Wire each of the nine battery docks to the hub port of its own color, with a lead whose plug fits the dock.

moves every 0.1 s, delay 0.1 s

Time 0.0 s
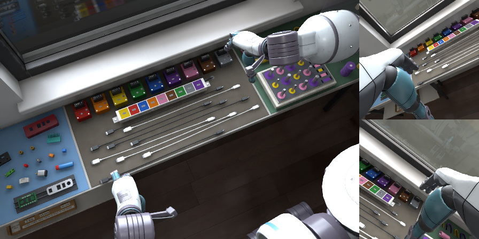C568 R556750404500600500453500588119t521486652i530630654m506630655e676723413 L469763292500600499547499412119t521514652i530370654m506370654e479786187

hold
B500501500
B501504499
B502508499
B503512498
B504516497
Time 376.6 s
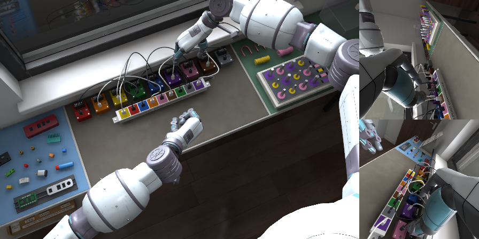C568 R512776424494600498408493462050t521510653i521606655m508554592e623702371 L503778361472566570414516452007t522462653i524422655m508446593e407744239

R503473501 L454495471500493500500e480477454
R503472501e503484502 L454495471500494501500e482475453
R504469500499499499500e504482501 L455496470499494500500e484472453
R505461499e508480500 L454494471500493500500e486468454
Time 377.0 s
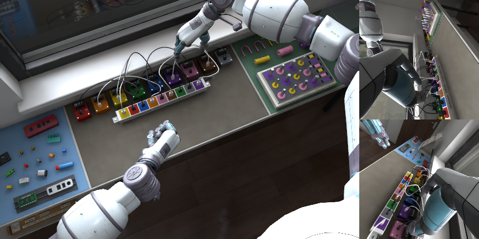C568 R514765425495600498408495462050t521510653i521606655m508554592e625695372 L484775348466566567419516444007t522462653i524422655m508446593e398734219

R508457494500501500500e514479499 L454495471500493500500
R512456490499503500500e522479497 L455495471500494500500
R519463481499507501500e537481491 L456494471500494501500
R525481471499512501500e551487485 L458495472500494501500
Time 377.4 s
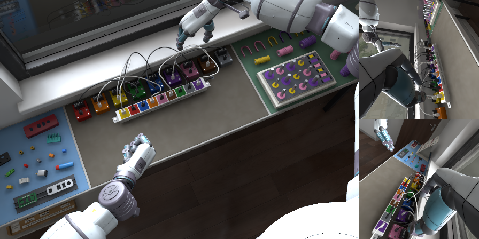C568 R517747423495600498407495463050t521510653i521606655m508554592e632686371 L463772336460566564424516437007t522462653i524422655m508446593e392719199

R529496465500516501500e558491479 L467495478500495500500
R530504463500518501500e557494475 L477497485499496500500
R530508463499519502500e554494473 L488498493
R529510464499519502500
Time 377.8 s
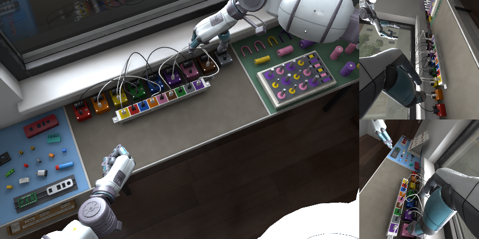C568 R527743411494600500402494481050t521510653i521606655m508554592e655681363 L450771326456566561428516432007t522462653i524422655m508446593e390704186

R528511464499518501500
R526507465499517501500 L499499501
R521506471499514501500
R515505480499510501500
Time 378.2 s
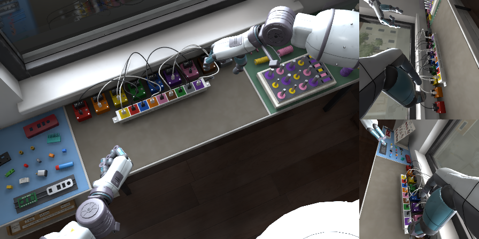C568 R540747394492600502401492512050t521510653i521606655m508554592e674679350 L448770325455566560429515431007t522462653i524422655m508446593e390703185

R508503490
R502502498
R499501501500500500500
hold
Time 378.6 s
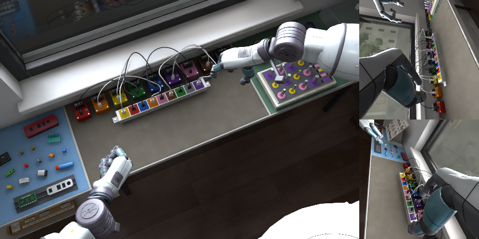C568 R545748388491600502403491521050t521510653i521606655m508554592e680680346 L448770325455566560429515431007t522462653i524422655m508446593e390703185

hold
hold
hold
R500501500
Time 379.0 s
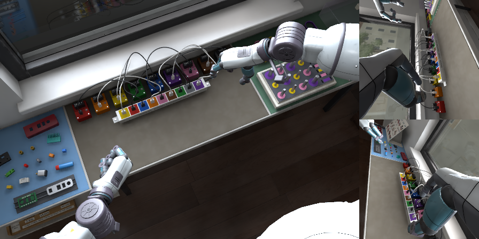C568 R544748388491600502403491521050t521510653i521606655m508554592e680680346 L448770325455566560429515431007t522462653i524422655m508446593e390703185

R501501499e500496500
R501501499
hold
hold
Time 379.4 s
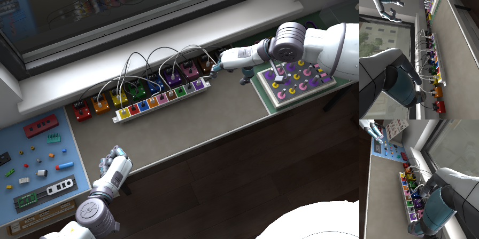C568 R545748388491600502403491521050t521510653i521606655m508554592e681679346 L448770325455566560429515431007t522462653i524422655m508446593e390703185

hold
hold
hold
hold
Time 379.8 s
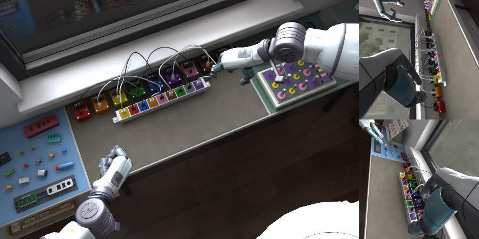C568 R545748388491600502403491521050t521510653i521606655m508554592e681679346 L448770325455566560429515431007t522462653i524422655m508446593e390703185

hold
hold
hold
hold
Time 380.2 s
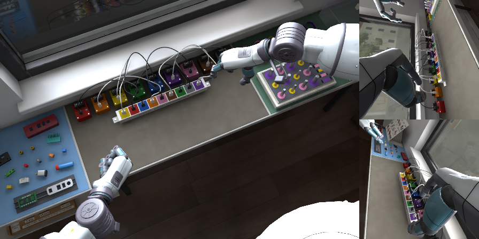C568 R545748388491600502403491521050t521510653i521606655m508554592e681679346 L448770325455566560429515431007t522462653i524422655m508446593e390703185

done
